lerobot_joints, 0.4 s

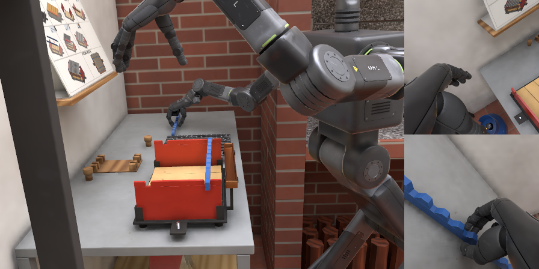R joints 10 51 53 46 51 -57 -58, 305 -826 841, 11 -22 -97, 94 -31 17, 19, tips 15 27 124, 24 63 126, 6 60 126, -10 40 66, -21 39 59. L joints 94 25 -39 69 72 -102 16, 561 156 1268, -11 -16 -98, -90 43 3, 96, tips 15 12 123, 21 -106 124, 4 -106 125, -13 -107 122, -28 -104 102. Torso joints 325. Base. Camera 693 914 1364, -27 -91 -31, -95 30 -5
{"right_j1.pos": 10.2, "right_j2.pos": 50.6, "right_j3.pos": 53.4, "right_j4.pos": 45.9, "right_j5.pos": 50.8, "right_j6.pos": -56.5, "right_j7.pos": -58.0, "right_grip.pos": 20, "right_thumb_x.pos": 15.1, "right_thumb_y.pos": 27.3, "right_thumb_z.pos": 124.4, "right_index_x.pos": 23.8, "right_index_y.pos": 62.9, "right_index_z.pos": 125.5, "right_middle_x.pos": 6.1, "right_middle_y.pos": 59.8, "right_middle_z.pos": 125.8, "right_ring_x.pos": -10.0, "right_ring_y.pos": 40.5, "right_ring_z.pos": 65.9, "right_little_x.pos": -21.0, "right_little_y.pos": 39.1, "right_little_z.pos": 59.5, "left_j1.pos": 94.0, "left_j2.pos": 25.1, "left_j3.pos": -38.8, "left_j4.pos": 69.2, "left_j5.pos": 71.5, "left_j6.pos": -102.5, "left_j7.pos": 15.7, "left_grip.pos": 100, "left_thumb_x.pos": 15.1, "left_thumb_y.pos": 12.0, "left_thumb_z.pos": 123.1, "left_index_x.pos": 21.1, "left_index_y.pos": -105.6, "left_index_z.pos": 124.2, "left_middle_x.pos": 4.0, "left_middle_y.pos": -106.2, "left_middle_z.pos": 125.3, "left_ring_x.pos": -12.5, "left_ring_y.pos": -106.9, "left_ring_z.pos": 121.5, "left_little_x.pos": -28.1, "left_little_y.pos": -104.4, "left_little_z.pos": 102.2, "t1.pos": 324.7, "forward.pos": 0.0, "left.pos": 0.0, "turn_left.pos": 0.0}

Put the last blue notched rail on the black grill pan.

{"right_j1.pos": 10.2, "right_j2.pos": 50.6, "right_j3.pos": 53.4, "right_j4.pos": 45.9, "right_j5.pos": 50.8, "right_j6.pos": -56.5, "right_j7.pos": -58.0, "right_grip.pos": 0, "right_thumb_x.pos": 15.2, "right_thumb_y.pos": 32.6, "right_thumb_z.pos": 124.0, "right_index_x.pos": 23.9, "right_index_y.pos": 53.7, "right_index_z.pos": 125.6, "right_middle_x.pos": 6.1, "right_middle_y.pos": 52.9, "right_middle_z.pos": 125.0, "right_ring_x.pos": -10.0, "right_ring_y.pos": 40.6, "right_ring_z.pos": 65.5, "right_little_x.pos": -21.4, "right_little_y.pos": 39.4, "right_little_z.pos": 59.3, "left_j1.pos": 94.1, "left_j2.pos": 25.1, "left_j3.pos": -38.8, "left_j4.pos": 69.2, "left_j5.pos": 71.5, "left_j6.pos": -102.5, "left_j7.pos": 15.7, "left_grip.pos": 100, "left_thumb_x.pos": 15.0, "left_thumb_y.pos": 12.0, "left_thumb_z.pos": 123.1, "left_index_x.pos": 21.1, "left_index_y.pos": -105.6, "left_index_z.pos": 124.2, "left_middle_x.pos": 4.0, "left_middle_y.pos": -106.2, "left_middle_z.pos": 125.3, "left_ring_x.pos": -12.6, "left_ring_y.pos": -106.9, "left_ring_z.pos": 121.5, "left_little_x.pos": -28.2, "left_little_y.pos": -104.4, "left_little_z.pos": 102.2, "t1.pos": 324.7, "forward.pos": 0.1, "left.pos": 0.2, "turn_left.pos": 0.0}
